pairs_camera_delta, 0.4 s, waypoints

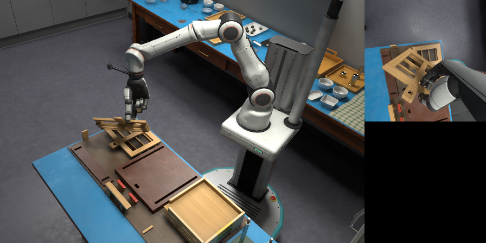R -244 -12 1588, -10 98 -17, 0 17 99, 20, tips 22 48 175, 34 89 178, 8 89 177, -13 57 83, -29 55 77. Base. Camera 1255, 7 -76 -65

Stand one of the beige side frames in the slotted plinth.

position x=+16 y=-3 z=-29 rotation rx=+1.2 ry=-20.5 rz=-17.3 grip=-15 thumb thumb_x=+3 thumb_y=+30 thumb_z=-12 index index_x=-2 index_y=-17 index_z=-6 middle middle_x=-1 middle_y=-15 middle_z=-7 ring ring_x=+0 ring_y=+0 ring_z=-1 little little_x=+1 little_y=+0 little_z=+0 | base forward=+0 left=+0 turn_left=+0.0
